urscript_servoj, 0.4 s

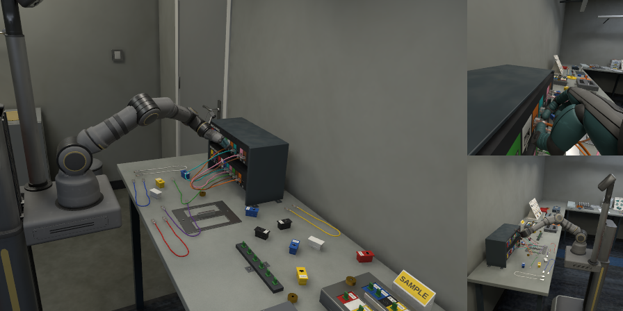R joints 4 55 46 73 81 -88 -15, 642 56 187, 67 -19 -72, -10 -98 16, 2, tips 15 27 91, 16 46 92, 6 36 54. Torso joints 586. Base. Camera -6 -1192 706, 44 82 -36, 89 -45 5
servoj([0.0778, 0.9529, 0.7953, 1.2759, 1.4185, -1.5392, -0.2701])
rq_move(248)
set_thumb([0.015, 0.027, 0.091])
set_index([0.016, 0.046, 0.092])
set_middle([0.006, 0.036, 0.054])
set_torso([0.586])
set_base([0.000, 0.000, 0.0000])

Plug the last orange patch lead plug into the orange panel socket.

servoj([0.0551, 0.9932, 0.7814, 1.2112, 1.4059, -1.5278, -0.2952])
rq_move(255)
set_thumb([0.018, 0.048, 0.077])
set_index([0.020, 0.026, 0.075])
set_middle([0.006, 0.037, 0.053])
